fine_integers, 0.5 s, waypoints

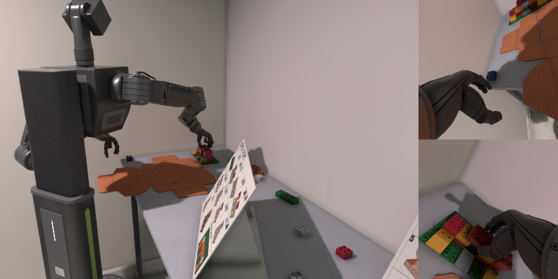R 656 -164 65, 2 -1 -100, 73 -68 2, 25, tips 13 19 104, 20 57 105, 5 57 104, -9 36 48, -18 35 43. L 341 199 68, 0 0 -100, -100 0 0, 49, tips 13 -8 104, 20 -70 106, 5 -70 105, -8 -34 55, -18 -33 50. Base. Camera -798 -928 570, 86 44 -27, 45 -89 0
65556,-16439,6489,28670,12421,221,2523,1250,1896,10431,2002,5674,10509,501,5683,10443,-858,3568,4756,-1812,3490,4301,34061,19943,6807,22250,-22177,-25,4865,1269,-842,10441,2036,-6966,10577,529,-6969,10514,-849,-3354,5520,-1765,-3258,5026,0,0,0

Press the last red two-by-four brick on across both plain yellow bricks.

65521,-16419,5298,28677,12426,184,1006,1657,5877,8535,1755,3644,9744,413,3841,9603,-867,3580,4777,-1775,3488,4301,34094,19949,6796,22249,-22175,-41,4912,1275,-852,10443,1953,-6994,10573,558,-6993,10509,-852,-3359,5519,-1769,-3285,4993,0,7,2
